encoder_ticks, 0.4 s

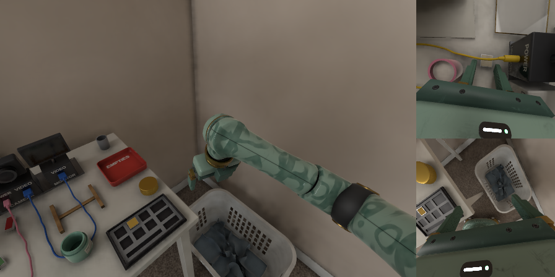R joints 61 25 -51 103 89 -127 -91, 545 -122 94, 27 6 -96, 18 -98 0, 110. L joints 66 52 -59 58 82 -111 -30, 522 580 19, -16 43 -89, 94 34 0, 39. Torso joints 255. Base. Camera 185 -21 541, 76 -19 -62, -25 -97 0
2736,2330,1469,3223,3059,602,1015,110,2796,2640,1374,2710,2982,786,1705,39,255,0,0,2048

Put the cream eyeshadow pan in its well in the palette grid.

2736,2330,1469,3223,3059,602,1015,110,2794,2650,1378,2706,2979,796,1688,39,255,0,0,2048
